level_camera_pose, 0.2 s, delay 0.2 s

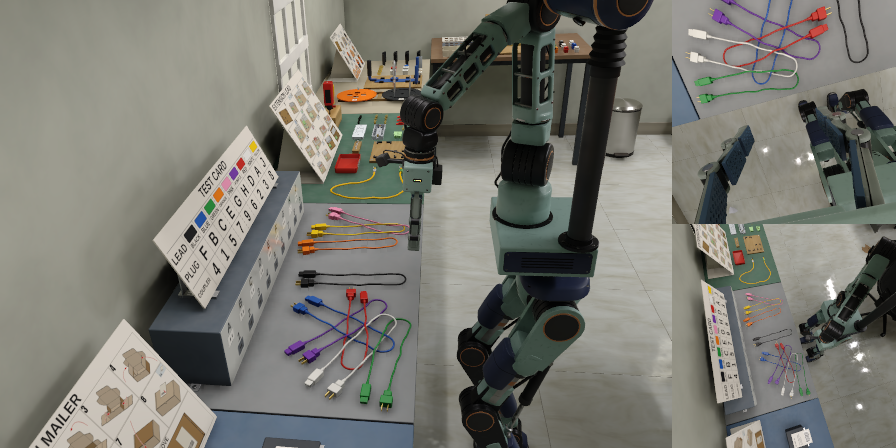R 135 675 1159, -5 100 1, 15 0 99, 85. Base. Camera 968, -3 48 87, 100 7 0
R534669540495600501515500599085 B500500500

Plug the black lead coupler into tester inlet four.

R514681561483598502513500599030
